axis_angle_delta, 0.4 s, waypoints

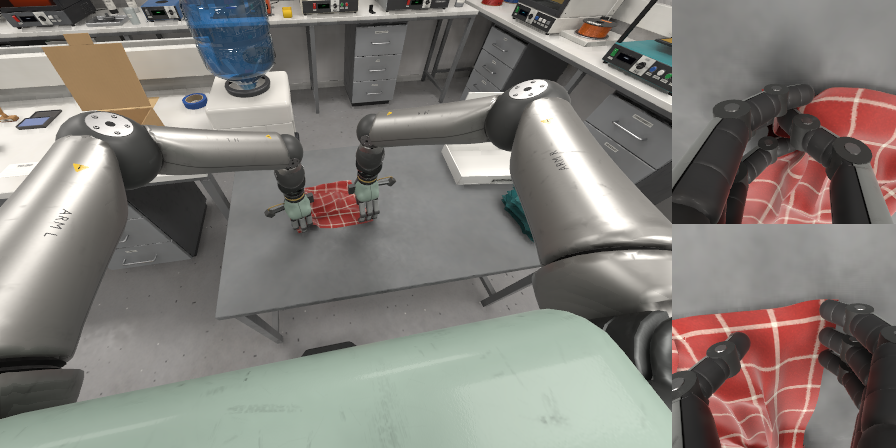R 598 -192 808, 0 -1 -100, -99 -12 0, 55, tips 0 -37 145, 23 36 147, 0 36 147, -23 36 147. L 576 28 799, 1 0 -100, 97 25 1, 0, tips 0 4 144, 23 12 141, 0 -12 147, -23 8 141. Base. Head -10 55. Camera 126 -13 1429, 56 -10 -82, -17 -98 0

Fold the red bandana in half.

right position: 0.0 0.0 -1.3; rotation: 0.32 -0.63 -0.71 0.1; gripper: 5.6; thumb: 0.0 0.0 0.0; index: 0.0 -0.1 0.0; middle: 0.0 0.0 0.0; ring: 0.0 0.0 0.0
left position: -0.1 0.0 -0.4; rotation: 0.25 0.97 0.02 0.1; gripper: 0.0; thumb: 0.0 -2.2 -1.4; index: 0.0 0.0 0.0; middle: 0.0 1.9 -0.7; ring: 0.0 0.1 -0.1
